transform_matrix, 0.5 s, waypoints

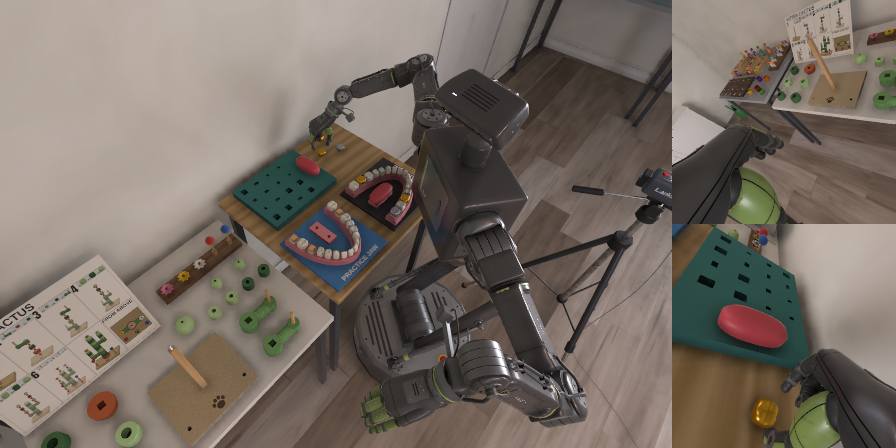R 319 -559 47, 0 1 -100, 97 23 0, 28, tips 15 17 124, 15 76 125, 6 43 74, -10 40 66, -21 39 59. L 333 485 328, 0 0 -100, -100 0 0, 96, tips 15 12 123, 21 -106 124, 4 -106 125, -13 -107 122, -28 -104 102. Base. Camera 487 647 1124, -12 -59 -80, -98 18 1
right matrix: -0.233 0.972 -0.002 0.319 0.972 0.233 0.009 -0.559 0.009 0.000 -1.000 0.047; gripper: 0.028; thumb: 0.015 0.017 0.124; index: 0.015 0.076 0.125; middle: 0.006 0.043 0.074; ring: -0.010 0.040 0.066; little: -0.021 0.039 0.059
left matrix: 0.000 -1.000 -0.001 0.333 -1.000 0.000 0.000 0.485 0.000 0.001 -1.000 0.328; gripper: 0.096; thumb: 0.015 0.012 0.123; index: 0.021 -0.106 0.124; middle: 0.004 -0.106 0.125; ring: -0.013 -0.107 0.122; little: -0.028 -0.104 0.102
base: 0.000 0.000 0.000

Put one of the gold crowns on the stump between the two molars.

right matrix: -0.285 0.958 0.005 0.316 0.958 0.285 0.004 -0.557 0.002 0.006 -1.000 0.020; gripper: 0.023; thumb: 0.014 0.018 0.124; index: 0.015 0.075 0.125; middle: 0.006 0.043 0.075; ring: -0.010 0.040 0.067; little: -0.021 0.038 0.059
